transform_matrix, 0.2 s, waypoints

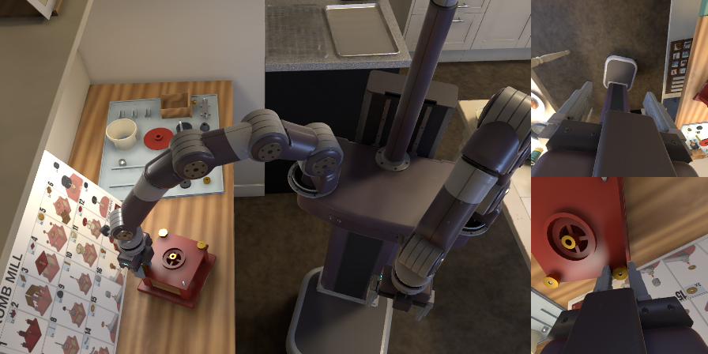R 329 -596 110, 1 1 -100, 100 0 1, 31. L 346 56 336, 0 0 -100, 0 -100 0, 94. Base. Camera 819 -92 1292, -60 -18 -78, -29 96 0
right matrix: -0.001 1.000 0.008 0.329 1.000 0.001 0.008 -0.596 0.008 0.008 -1.000 0.110; gripper: 0.031
left matrix: 1.000 0.000 -0.001 0.346 0.000 -1.000 0.000 0.056 -0.001 0.000 -1.000 0.336; gripper: 0.094
base: 0.000 0.000 0.000

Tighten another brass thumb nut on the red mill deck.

right matrix: -0.002 1.000 0.008 0.329 1.000 0.002 0.007 -0.596 0.007 0.008 -1.000 0.110; gripper: 0.026
left matrix: 1.000 -0.001 0.000 0.346 -0.001 -1.000 -0.001 0.056 0.000 0.001 -1.000 0.336
